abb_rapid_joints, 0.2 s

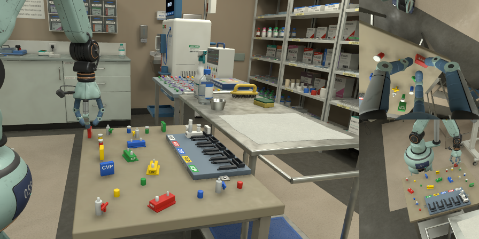R joints -51 21 128 -11 27 -23, 226 297 57, 0 1 -100, 11 99 1, 29, tips 0 -23 146, 19 11 146, -19 11 146. Torso joints 291. Base. Camera 262 -757 374, 26 92 -28, 96 -26 4
MoveAbsJ [-50.8,21.2,127.9,-11.4,26.7,-22.6], vmax, fine, tool0;
g_MoveTo 29.3;
Set_thumb [0.0,-23.2,146.4];
Set_index [19.5,11.0,146.2];
Set_middle [-19.4,11.1,146.4];
Set_torso [291.5];
Set_base [0.0,0.0,0.0];

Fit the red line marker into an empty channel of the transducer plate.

MoveAbsJ [-50.4,22.7,128.1,-12.2,25.0,-22.1], vmax, fine, tool0;
Set_thumb [0.0,-22.6,146.5];
Set_index [19.8,11.1,146.3];
Set_middle [-19.8,11.1,146.3];
Set_base [-0.2,0.0,0.0];
